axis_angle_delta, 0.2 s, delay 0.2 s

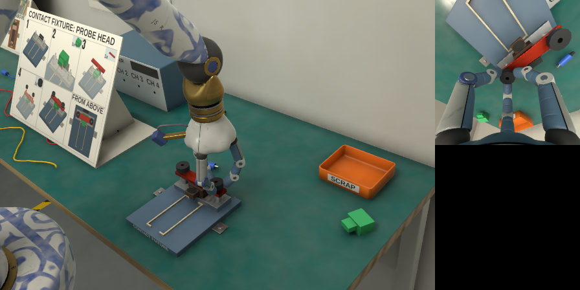R 500 -79 69, 0 0 -100, 95 30 0, 22, tips 0 -19 146, 16 10 146, -16 9 146. Base. Camera 8 -615 651, 57 60 -57, 67 -73 -11

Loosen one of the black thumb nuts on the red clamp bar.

position: -0.1 0.1 0.1; rotation: 0.01 0.00 1.00 52.1; gripper: 0.7; thumb: 0.0 1.1 -0.5; index: -1.3 -1.0 -0.8; middle: 1.7 -0.7 -0.9
base: 0.0 0.0 0.0
